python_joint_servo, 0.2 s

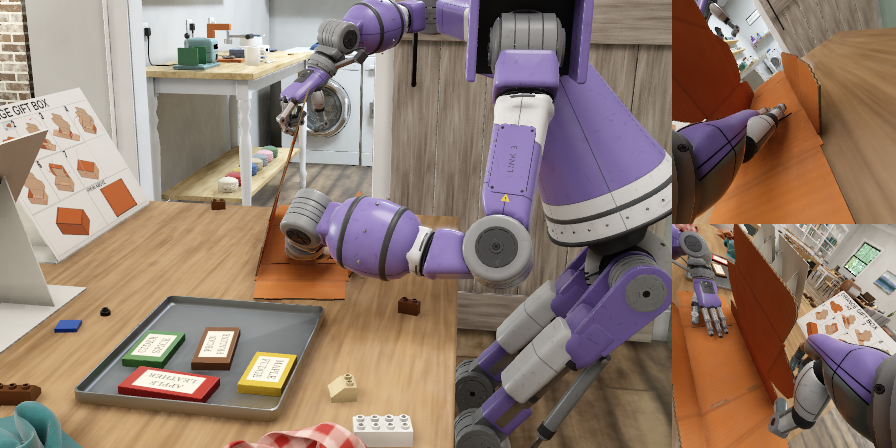R joints 135 64 -113 119 87 -45 11, 474 -173 968, -3 -2 -100, 71 70 -4, 28, tips 16 17 106, 16 77 107, 6 43 74, -10 40 66. L joints 27 30 -8 105 71 -75 -63, 399 150 750, 6 -16 -99, -25 95 -17, 31, tips 55 -104 74, 27 -144 96, 4 -155 100, -18 -145 97. Torso joints 415. Base. Camera 164 1384 1248, 15 -95 -29, -99 -16 1
right.servo_j([2.354, 1.123, -1.977, 2.081, 1.514, -0.793, 0.199])
right.gripper.move(0.028)
right.move_thumb(0.016, 0.017, 0.106)
right.move_index(0.016, 0.077, 0.107)
right.move_middle(0.006, 0.043, 0.074)
right.move_ring(-0.010, 0.040, 0.066)
left.servo_j([0.470, 0.519, -0.141, 1.837, 1.231, -1.312, -1.104])
left.gripper.move(0.031)
left.move_thumb(0.055, -0.104, 0.074)
left.move_index(0.027, -0.144, 0.096)
left.move_middle(0.004, -0.155, 0.100)
left.move_ring(-0.018, -0.145, 0.097)
torso.move(0.415)
base.move(0.000, 0.000, 0.000)

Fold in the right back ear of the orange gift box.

right.servo_j([2.361, 0.981, -1.982, 1.970, 1.354, -0.801, 0.554])
right.move_thumb(0.016, 0.018, 0.106)
right.move_index(0.016, 0.077, 0.108)
right.move_ring(-0.010, 0.040, 0.067)
left.servo_j([0.499, 0.524, -0.190, 1.832, 1.152, -1.343, -1.049])
left.gripper.move(0.016)
left.move_index(0.027, -0.142, 0.098)
left.move_middle(0.006, -0.126, 0.123)
left.move_ring(-0.018, -0.144, 0.099)
torso.move(0.414)
